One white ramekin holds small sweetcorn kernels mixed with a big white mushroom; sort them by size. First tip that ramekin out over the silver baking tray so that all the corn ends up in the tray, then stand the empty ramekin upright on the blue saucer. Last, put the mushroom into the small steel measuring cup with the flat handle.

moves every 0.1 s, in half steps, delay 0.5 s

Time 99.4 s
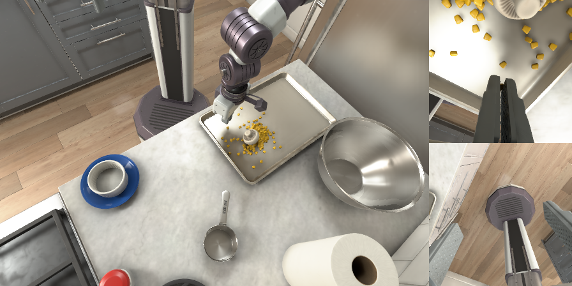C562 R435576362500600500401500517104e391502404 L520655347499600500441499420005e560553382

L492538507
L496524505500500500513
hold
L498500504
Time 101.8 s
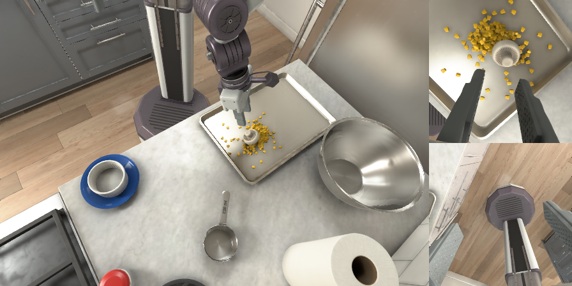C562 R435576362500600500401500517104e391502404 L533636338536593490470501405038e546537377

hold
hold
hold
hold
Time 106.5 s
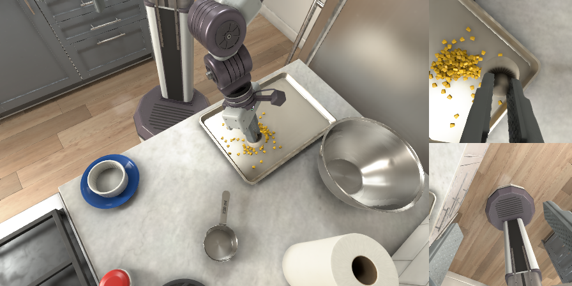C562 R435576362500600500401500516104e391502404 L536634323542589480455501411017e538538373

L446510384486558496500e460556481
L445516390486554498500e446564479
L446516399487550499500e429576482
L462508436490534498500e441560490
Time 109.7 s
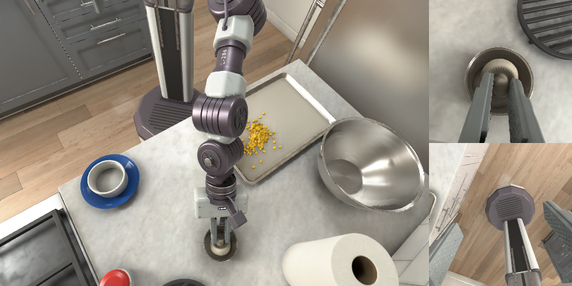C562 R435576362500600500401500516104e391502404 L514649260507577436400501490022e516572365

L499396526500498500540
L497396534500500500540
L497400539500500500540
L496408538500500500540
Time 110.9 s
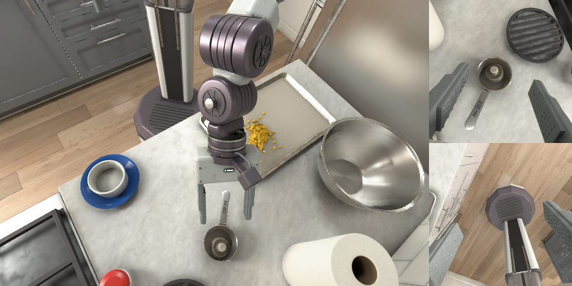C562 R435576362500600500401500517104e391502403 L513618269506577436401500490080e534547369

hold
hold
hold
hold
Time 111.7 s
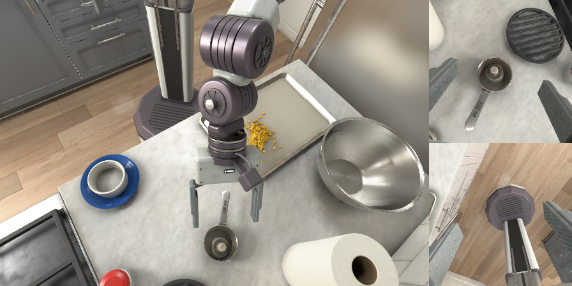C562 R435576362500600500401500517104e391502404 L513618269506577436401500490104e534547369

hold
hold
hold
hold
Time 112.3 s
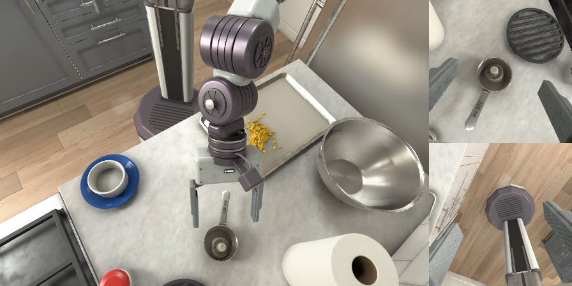C562 R435576362500600500401500516104e391502403 L513618269506577436401500490104e534547369

done
